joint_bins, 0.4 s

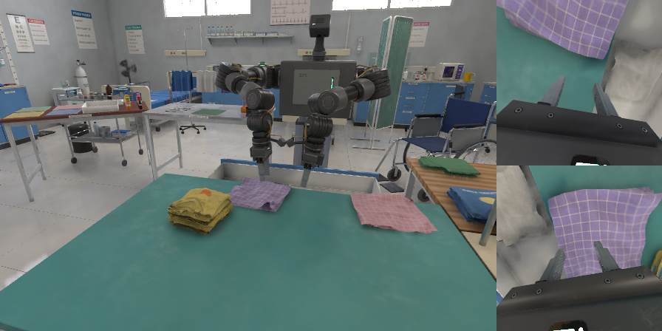R joints 96 17 -112 77 -64 11 65, 613 -142 843, 5 12 -99, 100 -5 4, 56. L joints 93 -1 -108 60 -66 14 61, 621 12 842, 4 -15 -99, -100 4 -5, 53. Torso joints 677. Base. Camera 1576 63 1277, -89 -25 -37, -27 96 0

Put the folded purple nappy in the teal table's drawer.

135 150 122 158 128 118 139 111 128 111 131 121 128 127 134 115 128 128 128 128
